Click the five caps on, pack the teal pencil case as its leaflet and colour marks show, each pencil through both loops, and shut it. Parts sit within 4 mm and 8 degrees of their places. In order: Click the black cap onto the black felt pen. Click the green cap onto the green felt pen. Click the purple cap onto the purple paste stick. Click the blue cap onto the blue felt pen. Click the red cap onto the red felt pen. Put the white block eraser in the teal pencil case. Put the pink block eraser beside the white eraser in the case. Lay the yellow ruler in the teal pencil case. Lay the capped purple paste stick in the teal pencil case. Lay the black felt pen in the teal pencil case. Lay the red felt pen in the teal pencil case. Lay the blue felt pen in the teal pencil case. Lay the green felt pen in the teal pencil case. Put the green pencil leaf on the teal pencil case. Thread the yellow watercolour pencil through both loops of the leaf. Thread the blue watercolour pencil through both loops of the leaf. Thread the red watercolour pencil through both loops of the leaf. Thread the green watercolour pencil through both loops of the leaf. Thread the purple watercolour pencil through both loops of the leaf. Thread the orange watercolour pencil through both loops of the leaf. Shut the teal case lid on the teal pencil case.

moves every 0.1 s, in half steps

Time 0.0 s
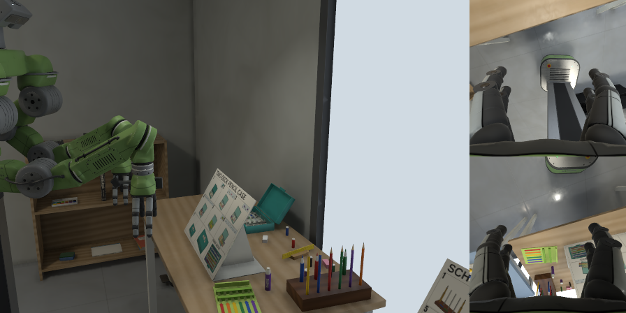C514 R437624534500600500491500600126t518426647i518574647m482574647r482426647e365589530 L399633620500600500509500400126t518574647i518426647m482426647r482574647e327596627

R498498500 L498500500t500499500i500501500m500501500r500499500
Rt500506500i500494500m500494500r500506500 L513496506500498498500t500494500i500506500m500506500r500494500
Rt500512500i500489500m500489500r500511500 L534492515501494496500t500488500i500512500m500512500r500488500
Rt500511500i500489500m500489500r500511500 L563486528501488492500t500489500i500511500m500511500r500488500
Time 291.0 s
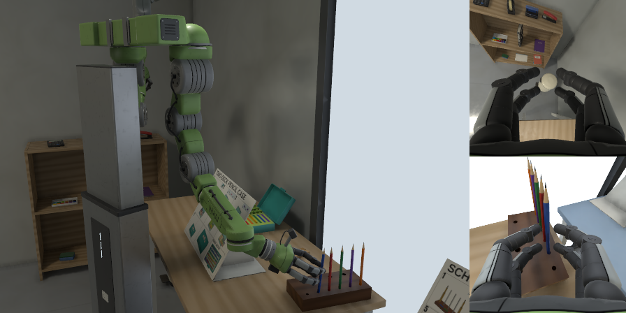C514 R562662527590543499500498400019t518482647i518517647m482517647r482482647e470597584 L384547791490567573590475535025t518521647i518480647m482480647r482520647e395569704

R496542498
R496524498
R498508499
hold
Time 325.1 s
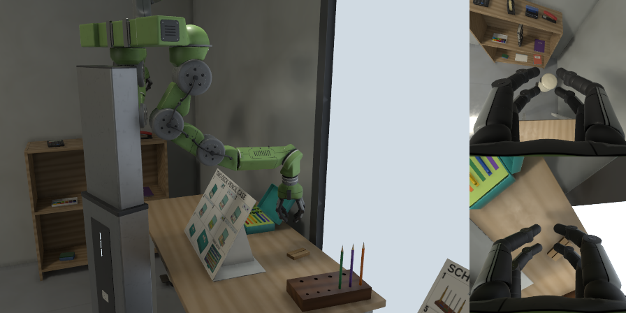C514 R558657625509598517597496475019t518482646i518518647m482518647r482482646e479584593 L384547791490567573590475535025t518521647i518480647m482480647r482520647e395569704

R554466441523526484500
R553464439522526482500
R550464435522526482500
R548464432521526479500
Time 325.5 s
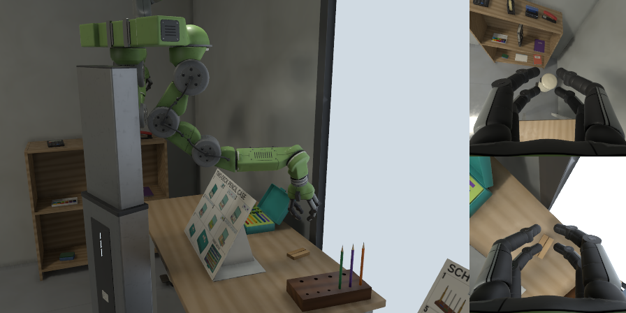C514 R570649613524592530589491456019t518482646i518518647m482517647r482482646e478584590 L384547791490567573590475535025t518521647i518480647m482480647r482520647e395569704

R547464429521526479500
R542468425519526478500
R537468420519526478500
R533470416519528478500
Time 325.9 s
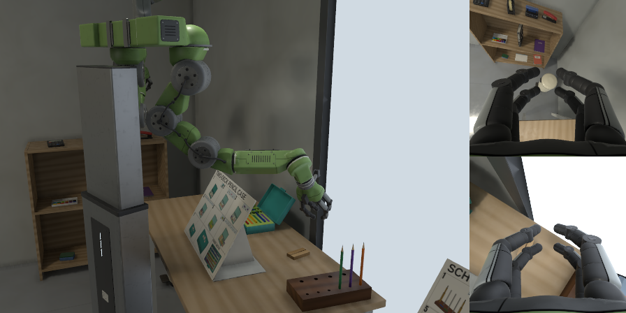C514 R579642599543582537578486439019t518482646i518518647m482517647r482482646e476585588 L384547791490567573590475535025t518521647i518480647m482480647r482520647e395569704

R529472414517528479500
R524474412517528479500
R518476409517528477500
R513478407516528476500
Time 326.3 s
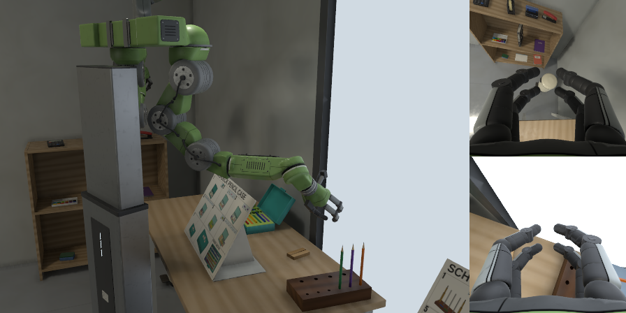C514 R585636581562570537562485423019t518482646i518518647m482517647r482482646e475586586 L384547791490567573590475535025t518521647i518480647m482480647r482520647e395569704

R507482406515530478500
R500486405516530481500
R495488403516530481500
R490490405516530481500
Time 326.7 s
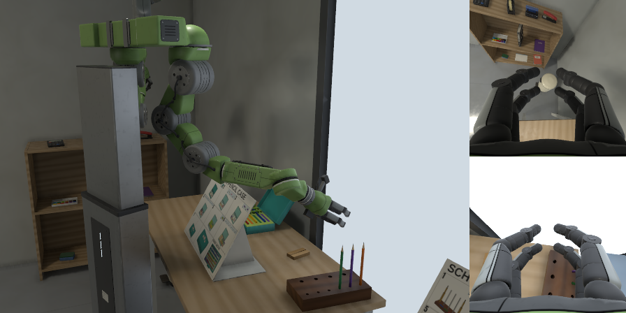C514 R587633561578556529543486411019t518482646i518518647m482517647r482482646e474588585 L384547791490567573590475535025t518521647i518480647m482480647r482520647e395569704

R483496406516532481500
R478498406517532484500
R472504409516532485500
R467510416515532487500
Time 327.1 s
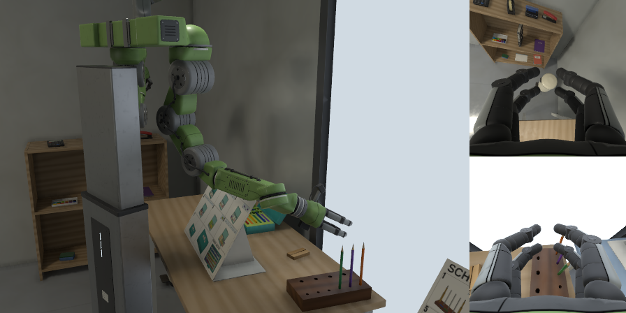C514 R583632542589543517522494403019t518482646i518518647m482517647r482482646e473590584 L384547791490567573590475535025t518521647i518480647m482480647r482520647e395569704

R466520427514530489500
R478532452510518494500
R491542481504508497500
R498530495
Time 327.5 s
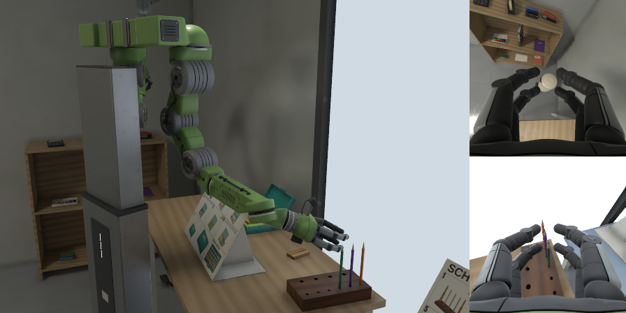C514 R578638531592537508508500400019t518482646i518518647m482517647r482482646e473593583 L384547791490567573590475535025t518521647i518480647m482480647r482520647e395569704

R498512499
hold
hold
hold
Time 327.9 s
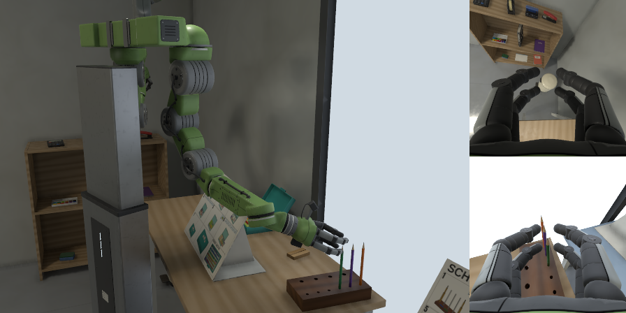C514 R578639532592538507508500400019t518482646i518518647m482517647r482482646e473593583 L384547791490567573590475535025t518521647i518480647m482480647r482520647e395569704

R500500500
hold
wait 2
R499524497
R498552499
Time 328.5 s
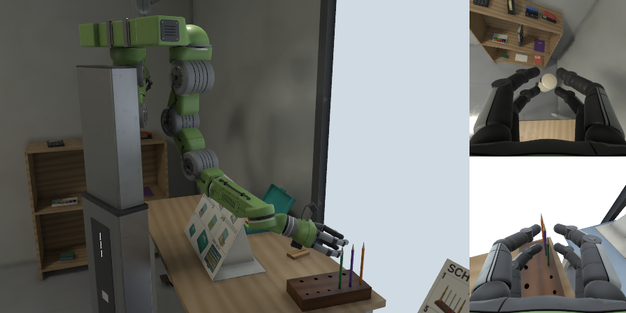C514 R578642532592538507508500400019t518482646i518518647m482517647r482482646e473593583 L384547791490567573590475535025t518521647i518480647m482480647r482520647e395569704

R498576499
R500586500
R499590497
R498586499502500501500
